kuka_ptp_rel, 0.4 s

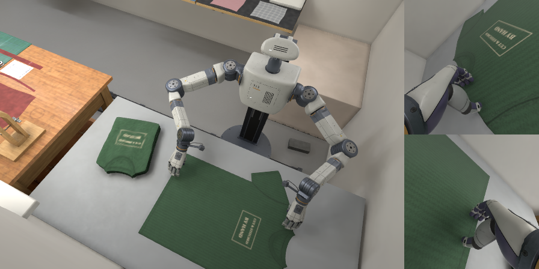R joints 73 50 -77 93 52 -64 48, 653 -258 21, 0 0 -100, 100 0 0, 58, tips 15 10 124, 21 83 126, 4 84 125, -12 84 122, -28 86 109. L joints 62 56 -61 87 56 -62 31, 655 352 22, 0 0 -100, -100 0 0, 58, tips 15 -10 125, 21 -83 126, 4 -83 125, -12 -84 122, -28 -86 109. Torso joints 582. Base. Camera 1159 61 1299, -50 -20 -84, -42 90 4

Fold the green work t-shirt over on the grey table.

R: PTP_REL {A1 -0.42, A2 -0.08, A3 -0.10, A4 -0.21, A5 -0.33, A6 0.43, A7 0.10}
R: GRIP(58.5)
L: PTP_REL {A1 -0.47, A2 -0.16, A3 -0.12, A4 0.00, A5 -0.44, A6 0.41, A7 0.33}
L: GRIP(58.5)
